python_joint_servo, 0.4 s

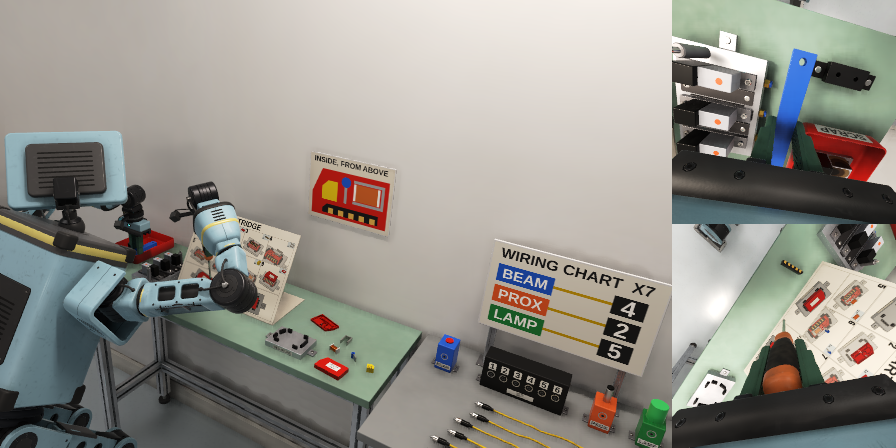R joints 153 71 -75 124 -62 102 99, 379 -292 252, 26 20 -95, 57 76 31, 29. L joints 136 36 -92 111 103 -92 76, 460 135 86, 0 0 -100, -2 100 0, 21. Torso joints 336. Base. Camera -694 -1318 979, 81 44 -40, 50 -86 6
right.servo_j([2.668, 1.237, -1.311, 2.157, -1.079, 1.772, 1.723])
right.gripper.move(0.029)
left.servo_j([2.377, 0.632, -1.607, 1.943, 1.805, -1.599, 1.327])
left.gripper.move(0.021)
torso.move(0.336)
base.move(0.000, 0.000, 0.000)

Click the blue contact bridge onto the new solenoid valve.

right.servo_j([2.665, 1.239, -1.312, 2.163, -1.081, 1.768, 1.724])
right.gripper.move(0.000)
left.servo_j([2.403, 0.376, -1.577, 1.739, 1.849, -1.620, 1.385])
left.gripper.move(0.000)
torso.move(0.338)
base.move(0.000, 0.000, 0.001)
